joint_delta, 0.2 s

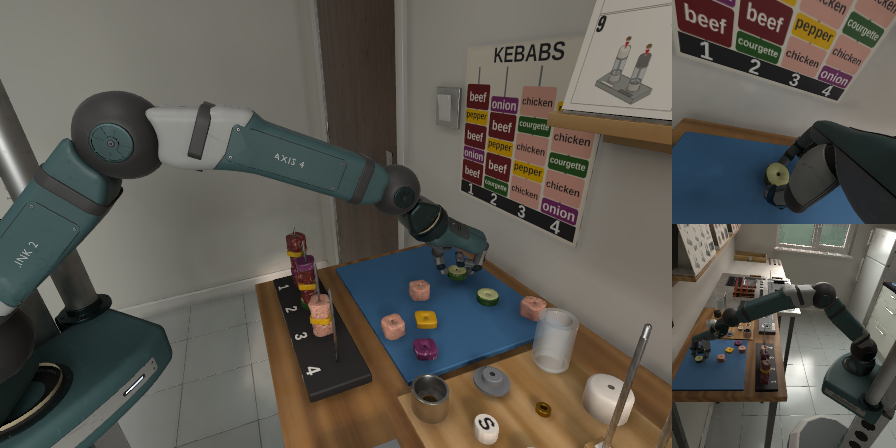R joints -40 40 76 22 30, 589 490 36, -10 32 -94, 96 28 0, 18, tips 15 23 124, 15 68 125, 6 44 69. Torso joints 584. Base. Camera 654 -104 406, -42 81 -41, 90 43 -9

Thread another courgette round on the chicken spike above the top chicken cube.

R505426575500500485t500507499i501495499m500500497 B500500500
